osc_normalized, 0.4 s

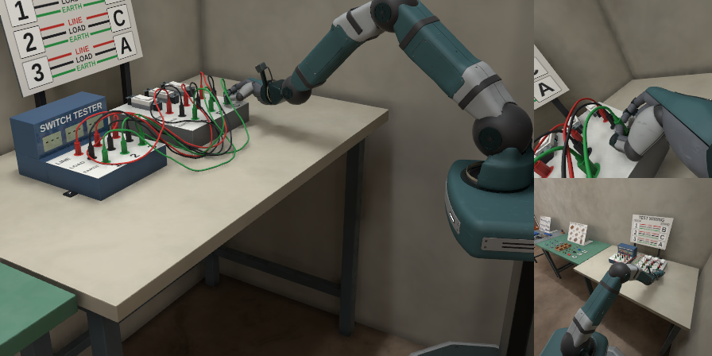R 702 -414 69, 93 6 -37, 6 -100 1, 2, tips 21 34 107, 19 55 108, 6 45 63. Base. Camera 374 1338 667, 11 -90 -43, -99 -12 -1

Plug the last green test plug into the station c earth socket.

[0.000, -0.001, -0.043, -0.004, 0.022, 0.000, 1.00, 0.007, 0.002, -0.006, 0.003, 0.008, 0.012, 0.000, 0.000, 0.000, 0.000, 0.000, 0.000]
